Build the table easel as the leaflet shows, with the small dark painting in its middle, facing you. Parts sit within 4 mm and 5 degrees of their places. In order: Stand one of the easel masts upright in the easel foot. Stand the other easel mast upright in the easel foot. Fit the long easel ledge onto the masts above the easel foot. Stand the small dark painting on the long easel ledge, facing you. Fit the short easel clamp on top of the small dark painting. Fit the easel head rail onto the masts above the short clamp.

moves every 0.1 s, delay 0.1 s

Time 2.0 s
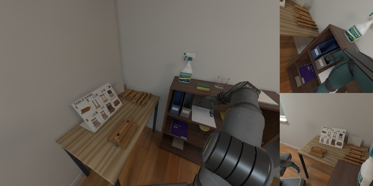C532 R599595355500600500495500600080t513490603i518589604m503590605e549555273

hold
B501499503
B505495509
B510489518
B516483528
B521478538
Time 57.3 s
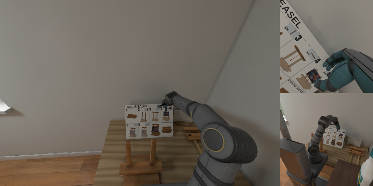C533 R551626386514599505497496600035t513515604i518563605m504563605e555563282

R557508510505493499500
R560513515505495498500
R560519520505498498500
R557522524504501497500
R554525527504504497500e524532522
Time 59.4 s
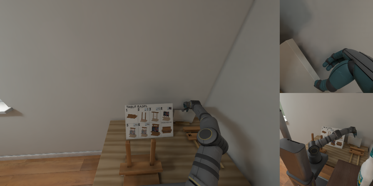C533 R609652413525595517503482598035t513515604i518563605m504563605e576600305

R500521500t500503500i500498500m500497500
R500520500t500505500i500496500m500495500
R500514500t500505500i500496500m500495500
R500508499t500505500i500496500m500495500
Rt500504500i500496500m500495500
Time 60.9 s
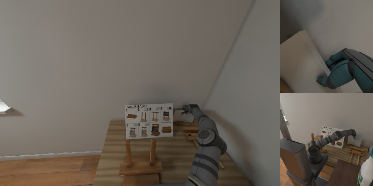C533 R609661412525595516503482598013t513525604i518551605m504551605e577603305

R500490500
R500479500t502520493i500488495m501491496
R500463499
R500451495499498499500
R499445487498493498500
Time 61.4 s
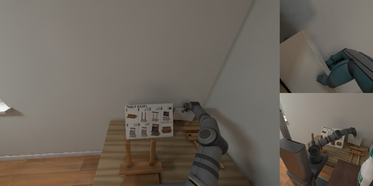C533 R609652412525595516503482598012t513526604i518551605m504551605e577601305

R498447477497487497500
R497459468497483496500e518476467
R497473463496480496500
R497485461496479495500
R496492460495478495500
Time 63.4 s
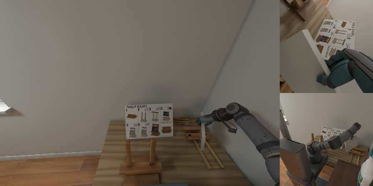C533 R603629348528592527408518535012t514526604i517551604m504551605e592587255

R490497462494479495500
R486497463493479495500
R483497463493479496500
R479497464493478496500e496499483
R475497464492478496500
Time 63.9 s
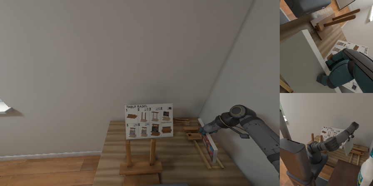C533 R598627331526592528404527502012t514526604i517551604m504551605e590585246

R471497466491479497500
R468497467491479497500
R464497468491479497500
R461497468490479497500
R456497469489480498500
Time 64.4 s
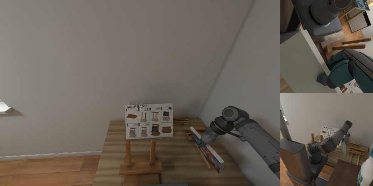C531 R584622320522594525411530466012t514526604i517551604m504551605e589580244

R453497470489480498500
R450498471488480498500
R447498472488480498500
R445498474488481499500
R445498476488481500500e495488517
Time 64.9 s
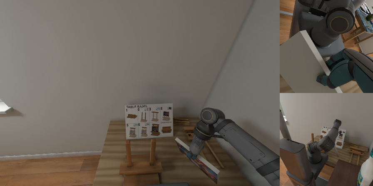C531 R563621307520597515427525436012t513526604i517551604m504551605e586577243

R445498480488481501500e494485524
R446498483487481502500e493483530
R448498487488481503500e492484536
R450497490488481505500e489484539
R453498494489481507500e486485541
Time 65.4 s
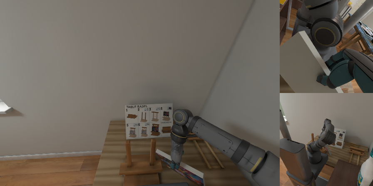C531 R539620298516599502449510414012t513526604i517551604m504551605e584570253

R455498498489482509500t500520493i500490497m500490496e483486542
R458498504489483511500e480487543
R461498508490483512500e478490542
R464498512490484513500
R468499515491485514500
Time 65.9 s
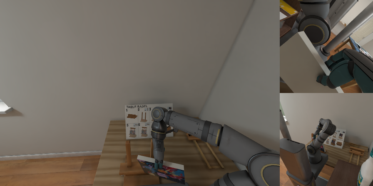C533 R518623294503599488474490404012t513525604i518551605m504550605e574568267

R471499519491486515500
R474500522491487516500
R476503527491488516500
R479509530492489515500
R484518531494492512500
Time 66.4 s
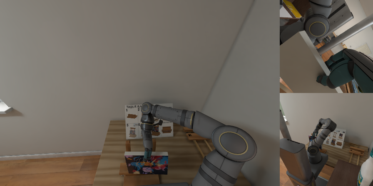C533 R505624303484595473499472404012t513525605i518551605m504550605e567571287

R489524529496495508500
R494524523
R498518516500499502500
R500510509
hold
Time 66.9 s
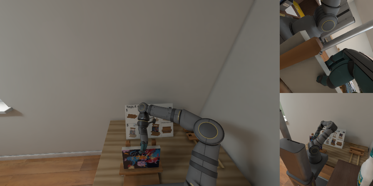C533 R501633313477591467508468406012t513525605i518551605m504550605e564581302

hold
hold
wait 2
R500501499
R500504499501500499500
R501506498
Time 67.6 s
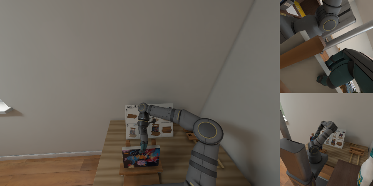C533 R501633314477592468508469405012t513525604i518551605m504551605e564582303

R501506498
R501506498501500500500
R501506498
R501505498501500500500t501520493m500489495
R501505498501500500500
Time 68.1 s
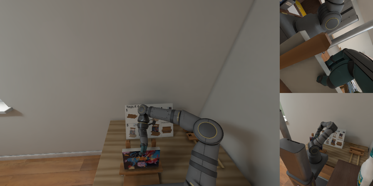C533 R501637313477592469508470405012t513525604i518551605m504551605e564582303

R500505499
R500506500
R500506500
R501506500
R501505500t501519494i500492497m500490495
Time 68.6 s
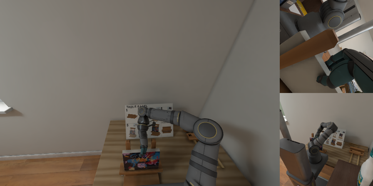C533 R501639312477593470508471405012t513525605i518551605m504550605e564582303

Rt500509498i500496499m500496498
Rt500499500i500501500m500501500
R500499500
Rt500499500i500502500m500502500
Rt500498500i500502500m500502500
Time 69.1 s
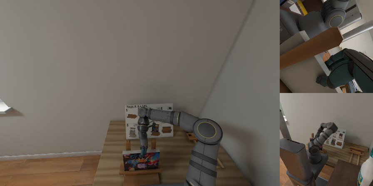C533 R501641312477593470508471405016t513523605i518552605m504552605e564583303

Rt500497500i500504500m500504500
Rt500493499i500508500m500508500
Rt500495500m499507500
Rt500497500
R501498501
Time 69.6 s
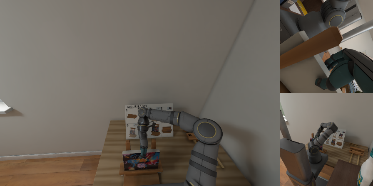C533 R501641312477593470508471405029t513518604i518559605m504559605e564583303

R501490502
R500480504500501500500
R500474507501505499500
R500474510501511498500
R500481512501517497500
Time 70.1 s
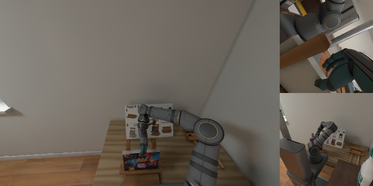C533 R501635314477593471506471404031t513517605i518561605m503561605e564581302

R500489513501520497500t500498500i500502500m500502500
R500495513502522497500t500493500i500508500m500508500
R500497513502523497500t500487500i500513500m500513500
R500497513502523497500t500484500i500516500m500517500
R501498513502523497500t500484500i500515500m500516500
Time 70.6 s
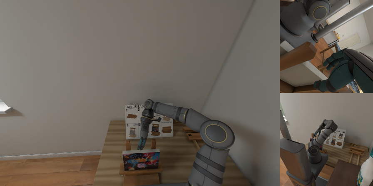C533 R501630319474595480476474406044t513511605i518568605m503568606e566577296

R502499513502522497500
R504499513501523497500
R505500513501523497500
R507502513502523498500
R509504513502522498500e501489480
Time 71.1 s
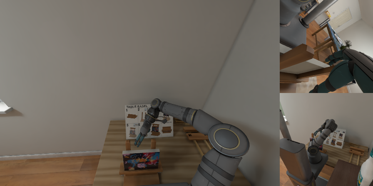C533 R502629326474596492444478420075t513495605i518583605m503584606e568572289

R511505513502522498500
R513506513501523498500
R514508513501523498500
R516509513501523498500
R518510513501523498500
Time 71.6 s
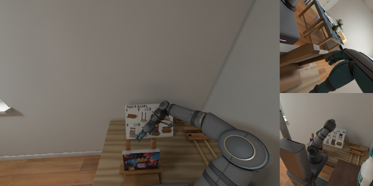C533 R507632332476597503419482445075t513495605i518583605m503584606e569568280

R520512513501523498500
R522513513501523498500
R524515513501523499500
R526515513501523499500
R528516513501523499500
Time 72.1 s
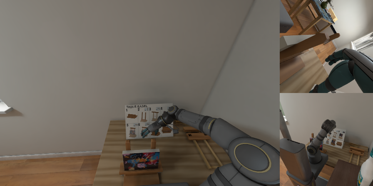C533 R516637338482598512404485477075t513495605i518583605m503584606e570566272

R530516513501523499500
R533516513501523499500
R535515514500523499500
R538515514500523498500
R540515514500523498500
